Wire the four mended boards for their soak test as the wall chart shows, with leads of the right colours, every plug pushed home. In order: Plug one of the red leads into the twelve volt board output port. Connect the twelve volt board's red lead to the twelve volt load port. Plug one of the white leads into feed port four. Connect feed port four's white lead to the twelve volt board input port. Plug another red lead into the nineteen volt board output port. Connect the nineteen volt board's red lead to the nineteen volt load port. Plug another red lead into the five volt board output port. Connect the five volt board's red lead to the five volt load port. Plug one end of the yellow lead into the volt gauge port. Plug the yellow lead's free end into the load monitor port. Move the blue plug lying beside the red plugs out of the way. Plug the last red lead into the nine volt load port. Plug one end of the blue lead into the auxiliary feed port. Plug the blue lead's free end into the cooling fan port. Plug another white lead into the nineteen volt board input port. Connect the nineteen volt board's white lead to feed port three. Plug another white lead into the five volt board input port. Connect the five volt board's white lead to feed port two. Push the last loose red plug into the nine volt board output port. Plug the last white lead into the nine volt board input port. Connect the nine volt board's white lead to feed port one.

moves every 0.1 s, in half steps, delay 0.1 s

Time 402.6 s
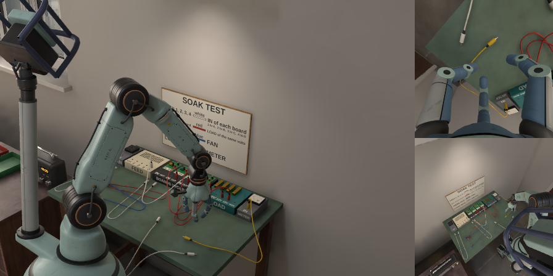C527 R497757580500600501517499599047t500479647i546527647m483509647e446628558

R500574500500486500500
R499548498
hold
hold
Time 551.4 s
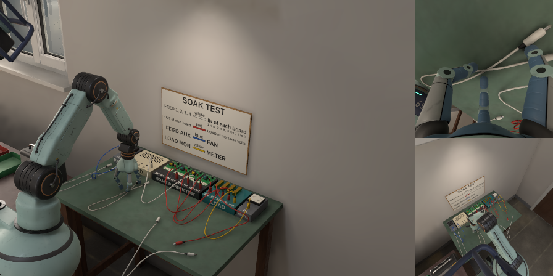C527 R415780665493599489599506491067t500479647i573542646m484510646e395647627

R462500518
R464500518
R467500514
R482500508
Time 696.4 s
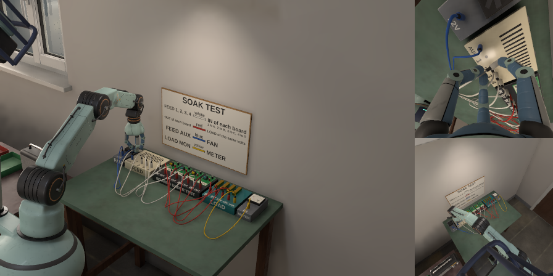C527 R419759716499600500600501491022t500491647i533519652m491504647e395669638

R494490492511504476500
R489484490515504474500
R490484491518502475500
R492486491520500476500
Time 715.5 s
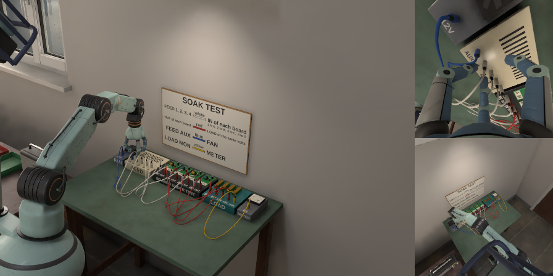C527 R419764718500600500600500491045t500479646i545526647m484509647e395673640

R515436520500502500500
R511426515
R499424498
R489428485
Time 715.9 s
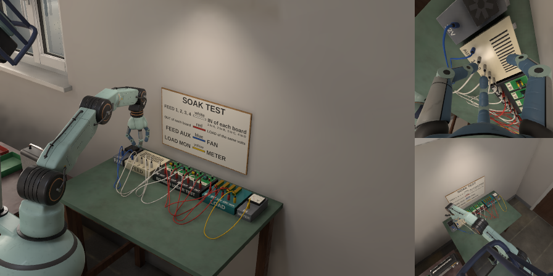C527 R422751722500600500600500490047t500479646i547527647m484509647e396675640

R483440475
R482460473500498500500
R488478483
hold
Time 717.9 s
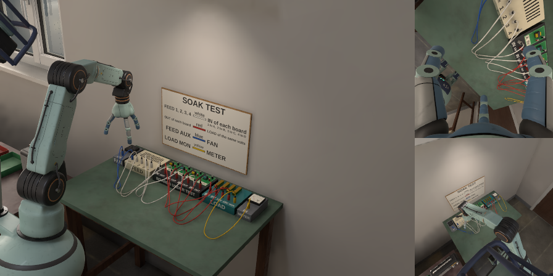C527 R415718676500600501600500491142t500418647i571541647m429541647e386628599

R500498500
hold
hold
hold
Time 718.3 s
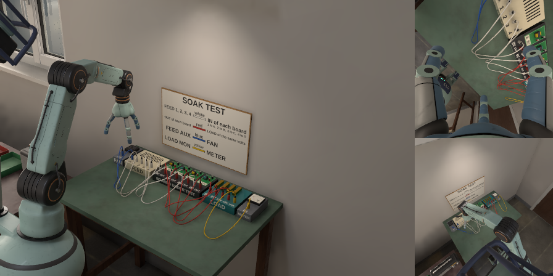C527 R415717676500600500600500491142t500418647i571541647m429541647e386628599

hold
hold
hold
hold
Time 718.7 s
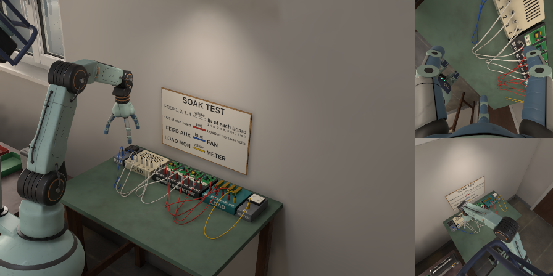C527 R415717677500600500600500491142t500418647i571541647m429541647e386628599

hold
hold
hold
hold
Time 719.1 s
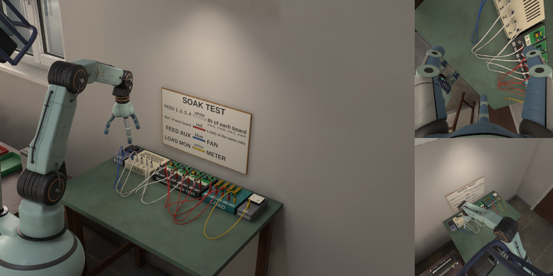C527 R415717677500600500600500491142t500418647i571541647m429541647e386628599

done
